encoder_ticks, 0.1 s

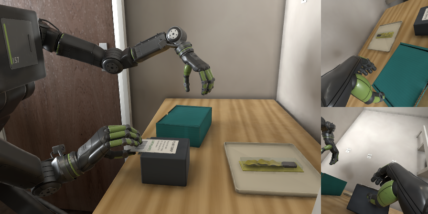R joints 55 56 -119 104 -84 -83 154, 461 -203 78, 88 38 -28, 33 -5 94, 30, tips 15 24 124, 21 69 126, 4 69 125, -13 70 122, -27 72 110. L joints 64 13 -31 57 52 -78 -24, 661 116 148, 0 0 -100, -71 70 0, 62, tips 15 -9 125, 21 -85 125, 4 -85 125, -13 -86 122, -28 -88 109. Torso joints 373. Base. Camera 551 -797 347, -3 96 -28, 100 2 -3
2673,2681,695,3232,1094,1101,3795,30,15,24,124,21,69,126,4,69,125,-13,70,122,-27,72,110,2776,2195,1696,2697,2636,1161,1773,62,15,-9,125,21,-85,125,4,-85,125,-13,-86,122,-28,-88,109,373,0,0,2048

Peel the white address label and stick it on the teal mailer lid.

2674,2681,696,3231,1095,1104,3796,30,15,24,124,21,69,125,4,69,125,-13,70,122,-27,72,110,2776,2195,1696,2698,2636,1161,1773,61,15,-8,124,21,-85,126,4,-85,126,-13,-86,122,-28,-88,109,373,0,0,2048
